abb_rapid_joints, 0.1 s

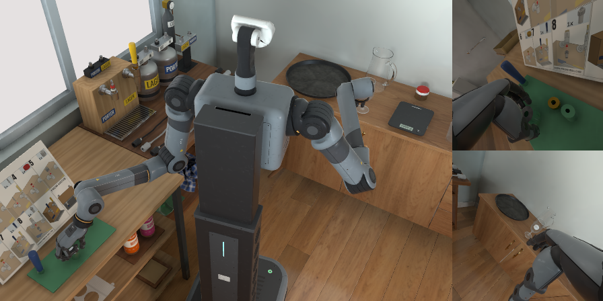R joints -1 37 -1 127 28 -83 22, 512 -324 212, 0 0 -100, 100 0 0, 96, tips 17 -13 122, 29 106 123, 6 107 125, -18 107 121. L joints -1 6 142 96 -7 -64 4, -348 493 41, 0 -1 -100, 84 -54 1, 44, tips 17 -16 124, 26 -77 125, 6 -77 125, -13 -40 67. Torso joints 724. Base. Camera -1064 -322 1395, 69 24 -68, 32 -95 -1
T_ROB_R: MoveAbsJ [-0.7,36.9,-1.2,126.8,27.9,-83.2,21.9], vmax, fine, tool0;
T_ROB_R: g_MoveTo 96.0;
T_ROB_R: Set_thumb [16.8,-12.7,121.9];
T_ROB_R: Set_index [29.1,106.0,123.5];
T_ROB_R: Set_middle [5.6,107.0,124.6];
T_ROB_R: Set_ring [-18.0,106.8,121.1];
T_ROB_L: MoveAbsJ [-1.4,5.6,142.5,95.7,-6.7,-63.8,4.3], vmax, fine, tool0;
T_ROB_L: g_MoveTo 44.1;
T_ROB_L: Set_thumb [17.1,-16.4,123.9];
T_ROB_L: Set_index [26.3,-76.9,124.8];
T_ROB_L: Set_middle [5.6,-77.1,124.9];
T_ROB_L: Set_ring [-13.1,-40.2,66.8];
Set_torso [723.9];
Set_base [0.0,0.0,0.0];

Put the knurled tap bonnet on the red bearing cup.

T_ROB_L: g_MoveTo 36.1;
T_ROB_L: Set_thumb [17.1,-22.4,123.9];
T_ROB_L: Set_index [26.3,-71.9,124.8];
T_ROB_L: Set_middle [5.6,-71.1,124.9];
T_ROB_L: Set_ring [-13.1,-40.3,67.4];
